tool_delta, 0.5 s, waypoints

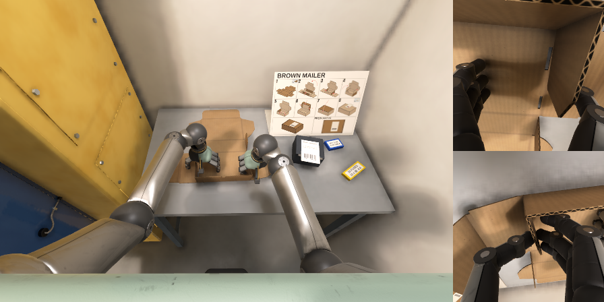R 102 737 446, -9 96 26, -100 -8 -4, 0, tips 0 0 137, 23 25 147, 0 17 144, -23 24 147. L -103 774 473, 1 100 5, -100 1 -4, 113, tips 0 66 145, 23 -64 146, 0 -64 147, -23 -64 147. Base. Head 0 54. Camera 1643, 0 81 58, 100 0 0

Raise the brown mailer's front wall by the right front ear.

R519505463496484498513t500487504i500506500m500508501r500506500 L505501515499500502485t500484503i500519503m500500500r500500500 B500500500 E499500
